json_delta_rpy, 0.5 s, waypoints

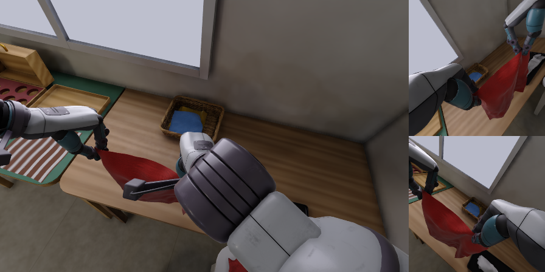R 612 -91 350, -8 11 -99, 90 43 -2, 0, tips 21 47 155, 30 63 155, 6 61 154. L 563 129 337, -1 -14 -99, -99 15 -1, 0, tips 20 -52 154, 31 -64 155, 6 -61 154. Base. Camera 447 -191 777, 54 22 -81, 46 -89 7

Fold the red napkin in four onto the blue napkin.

{"right": {"position": {"x": -47.3, "y": -8.5, "z": -11.7}, "rotation": {"roll": 0.6, "pitch": 12.0, "yaw": 2.3}, "thumb": {"thumb_x": 1.1, "thumb_y": 11.4, "thumb_z": -3.6}, "index": {"index_x": -1.2, "index_y": -7.5, "index_z": -2.4}, "middle": {"middle_x": -0.5, "middle_y": -2.8, "middle_z": -1.7}}, "left": {"position": {"x": -47.7, "y": -6.9, "z": -18.0}, "rotation": {"roll": -4.7, "pitch": 11.0, "yaw": -1.5}, "thumb": {"thumb_x": 3.0, "thumb_y": -16.3, "thumb_z": -5.5}, "index": {"index_x": -1.6, "index_y": 13.1, "index_z": -4.8}, "middle": {"middle_x": 0.2, "middle_y": 3.0, "middle_z": -1.4}}}
